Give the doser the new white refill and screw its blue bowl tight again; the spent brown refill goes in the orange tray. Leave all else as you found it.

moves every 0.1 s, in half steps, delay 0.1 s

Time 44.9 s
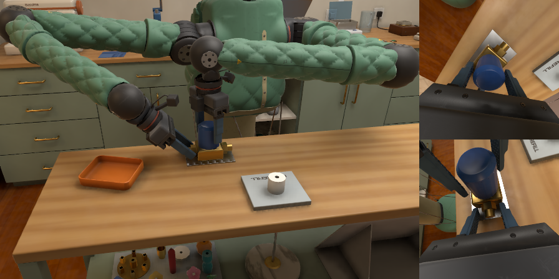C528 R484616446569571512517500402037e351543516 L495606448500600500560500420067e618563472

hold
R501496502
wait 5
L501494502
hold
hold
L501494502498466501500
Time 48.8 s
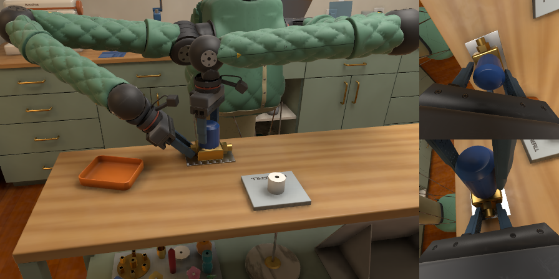C528 R484616446569571512518500402032e351543516 L495605448501600500464500407065e618542475

L501498502501572502500e498524494
L502498504498604501500
L502498504498612501500
L501498502500612500500e492532492
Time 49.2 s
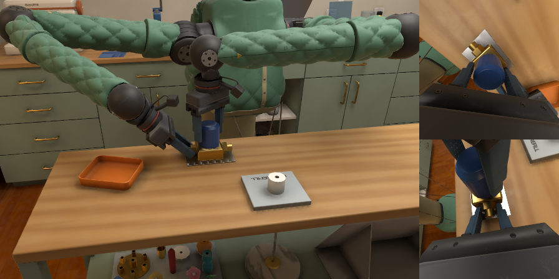C528 R484616446569571512518500402032e351543516 L495605448500600500416500445065e619546474

L501496502500612500500
L501496502500610500500
L503498503500610500500e491522495
L502496504500610500500
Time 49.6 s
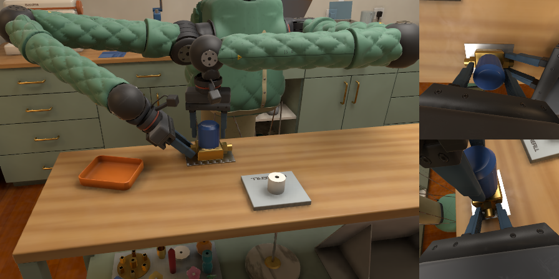C528 R484616446569571512517500402032e351543516 L495605448500600500403500524065e619551474

L501496502500608500500
L501498502500610500500e491524495
L501498502500612500500
L501496502498610501500
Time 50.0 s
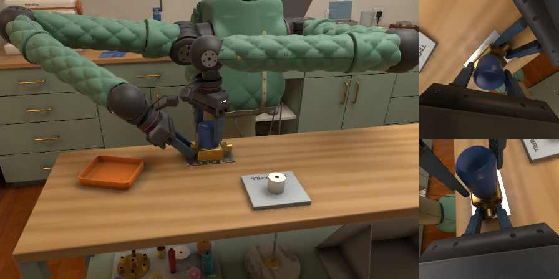C528 R484616446569571512517500402032e351543516 L495605448500600500450500587065e618554473

L501496502498612501500e494522496
L502498504500612500500
L502498504500608500500e492514497
L502498504500612500500
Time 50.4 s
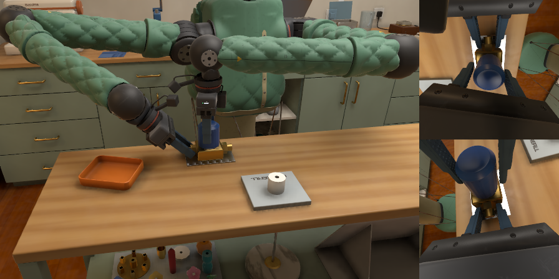C528 R484616446569571512517500402032e351543516 L495606448500600500520500598065e618557473

L501494502500610500500
L501496502500610500500e492518497
L501498502498608501500
L503498503498612501500
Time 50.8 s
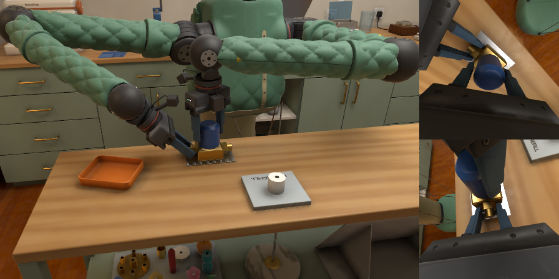C528 R484616446569571512517500402032e351543516 L495605448500600500590500543065e618560473

L502498504500608500500e495514498
L501496502500610500500
L501496502500610500500
L501496502500582500500
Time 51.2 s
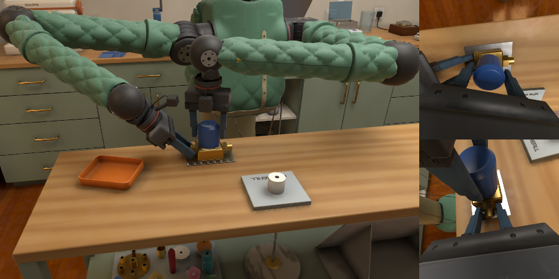C528 R484616446569571512517500402032e351543516 L495605448500600500597500475065e618562472

L501498502500540500500e490504498
hold
hold
hold
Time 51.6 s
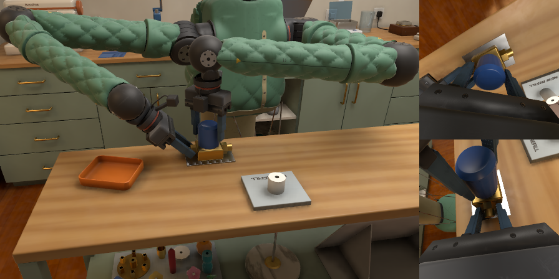C528 R484616446569571512517500402032e351543516 L495606448500600500586500449065e618562472

hold
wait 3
L502498504498510501479
hold
L501496502500468500500
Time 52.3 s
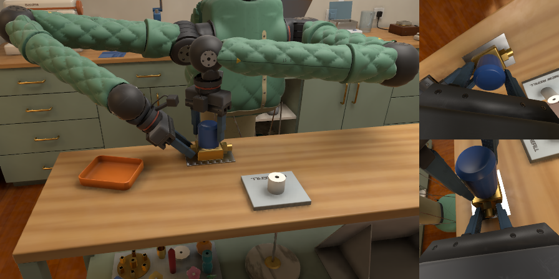C528 R484616446569571512517500402032e351543516 L495606448500600500584500446065e618562472

L501496502500418500500
L501496502500394500500e493496499
L501496502500392500500
L501496502500390500500e493494499
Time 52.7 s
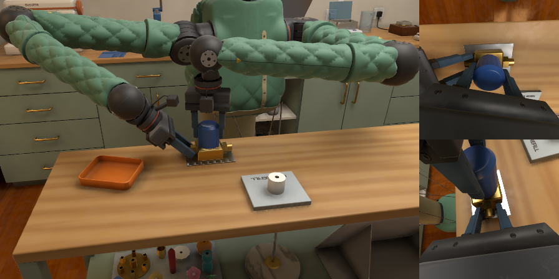C528 R484616446569571512517500402032e351543516 L495606448500600500599500510056e618561473

L501496502500388500500
L501496502500390500500e493494499
L501496502500388500500
L501496502500388500500e496492500
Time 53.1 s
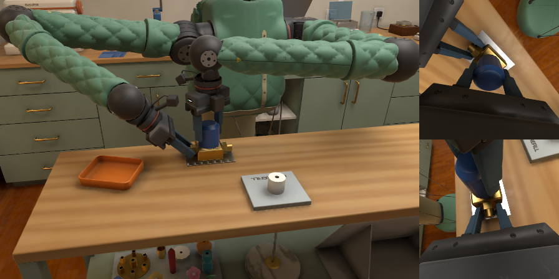C528 R484616446569571512517500402032e351543516 L495606448500600500568500573056e618559473

L501496502500390500500
L502496504500390500500
L502496504500388500500e496492500
L502496504500388500500
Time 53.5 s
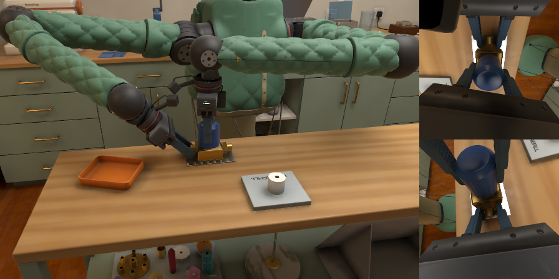C528 R484616446569571512517500402032e351543516 L495606448500600500483500599056e618556473

L502496504500388500500
L502496504500390500500e491488499
L502496504500392500500
L502496504500392500500
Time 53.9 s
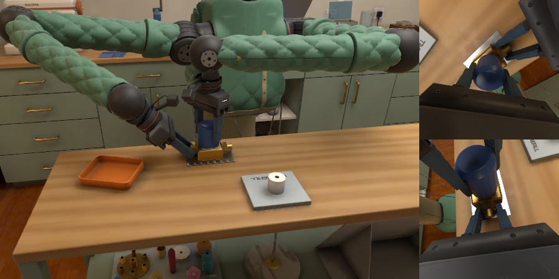C528 R484616446569571512517500402032e351543516 L495605448500600500422500563056e618553473

L502496504500388500500e491488499
L502496504500386500500
L502496504500390500500
L502496504500392500500e489484500
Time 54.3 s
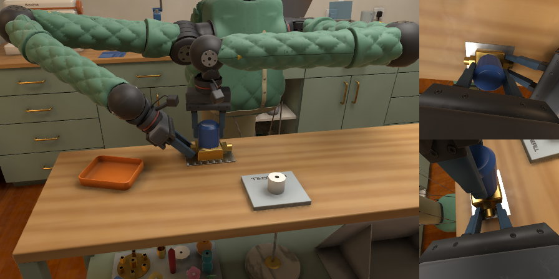C528 R484616446569571512517500402032e351543516 L495605448500600500401500487056e619550474

L502496504500390500500
L502496504500390500500
L502496504500392500510e487480501
L502496504500418500509
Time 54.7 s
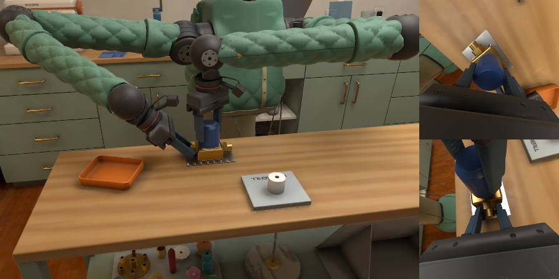C528 R484616446569571512517500402032e351543516 L495605448500600500441500419056e618545475

L502496504500456500500
L501496502500514500500
L501498502500572500500
L501498502500602500500e492530492
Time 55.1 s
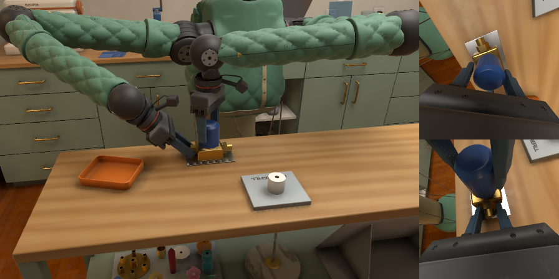C528 R484616446569571512517500402032e351543516 L495605448500600500453500412065e618543475

L501498502500610500500
L501496502500610500500
L502498504500610500500e493526494
L503496503500610500500
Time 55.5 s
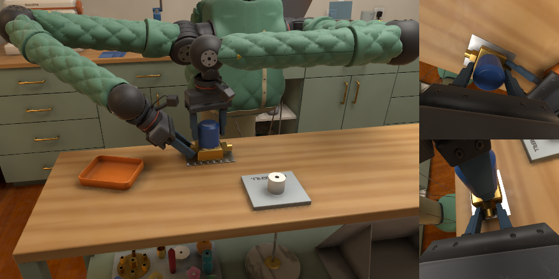C528 R484616446569571512517500402032e351543516 L495605448500600500404500474065e618548474

L501496502500610500500
L501498502500610500500e491524495
L501498502500610500500
L502496504498610501500
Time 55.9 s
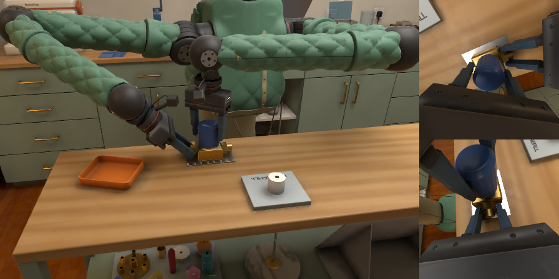C528 R484616446569571512517500402032e351543516 L495605448500600500421500561065e618553473

L502496504498608501500e494520496
L503496501500608500500
L501498502500610500500
L501500502500612500500e489518496
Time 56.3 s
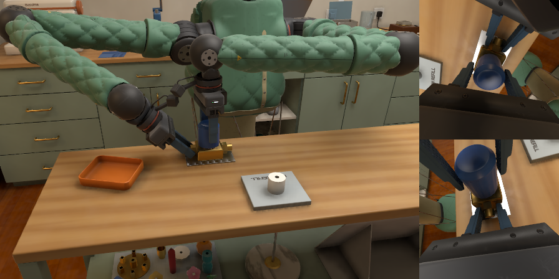C528 R484616446569571512517500402032e351543516 L495605448500600500478500598065e619555473

L501496502500612500500
L502494504500612500500
L502498504500610500500e492518497
L501498502498610501500
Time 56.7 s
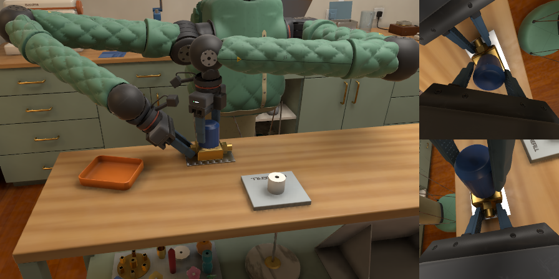C528 R484616446569571512517500402032e351543516 L495605449500600501557500582065e618559473

L501498502498610501500
L501498502500610500500e492518497
L502496504500612500500
L502496504500610500500e495512498
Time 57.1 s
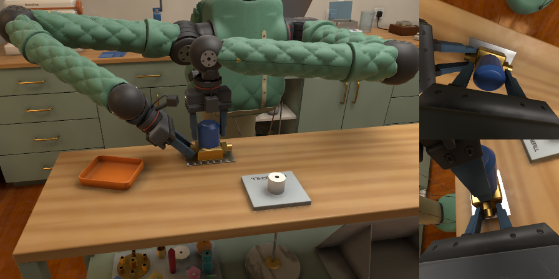C528 R484616446569571512517500402032e351543516 L495605448500600500599500515065e618561472

L503498501500610500500
L501496502500582500500
L501496502500538500500
hold
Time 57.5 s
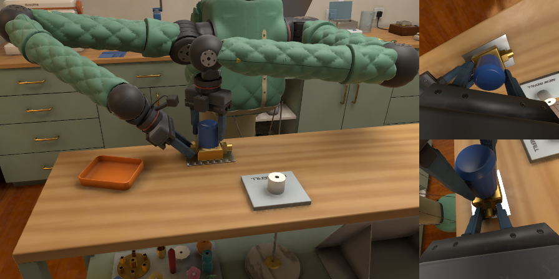C528 R484616446569571512517500402032e351543516 L495605448500600500586500449065e618563472

hold
L502498504498500501479
L502498504498508501500
L501498502500508500500
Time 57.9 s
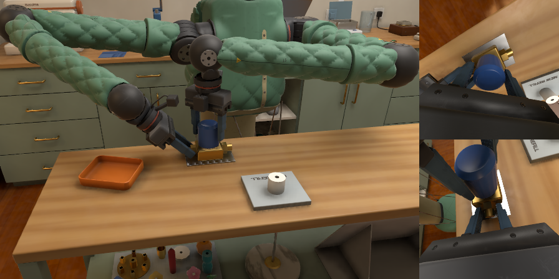C528 R484616446569571512517500402032e351543516 L495605448500600500585500447061e618563472

L501496502500468500500e493500499
L501496502500420500500
L501496502500394500500e493496499
L501496502500388500500
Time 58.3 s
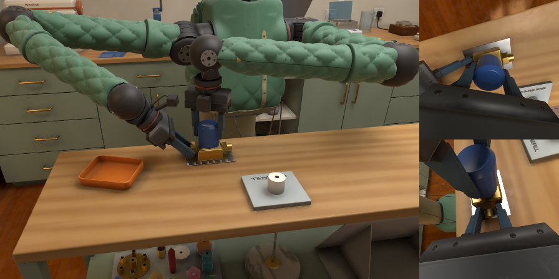C528 R484616446569571512517500402032e351543516 L495605448500600500598500481056e618562472

L501496502500390500500e493494499
L501496502500388500500
L501496502500388500500e496490500
L501496502500390500500
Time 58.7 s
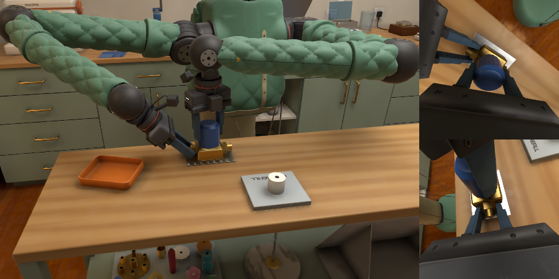C528 R484616446569571512517500402032e351543516 L495605448500600500575500566056e618559473

L501496502500390500500
L503496501500390500500e493496499
L503496503500388500500
L503496503500388500500e496492500
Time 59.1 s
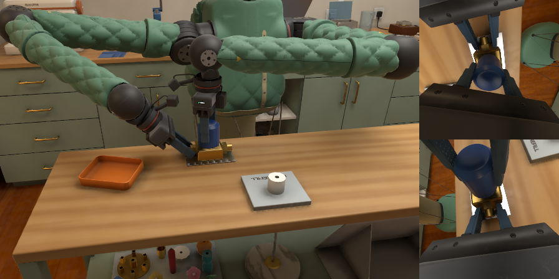C528 R484616446569571512517500402032e351543516 L495605448500600500503500600056e618557473

L502496504500390500500
L502498504500392500500e496492500
L502498504500390500500
L502498504500388500500e491488499
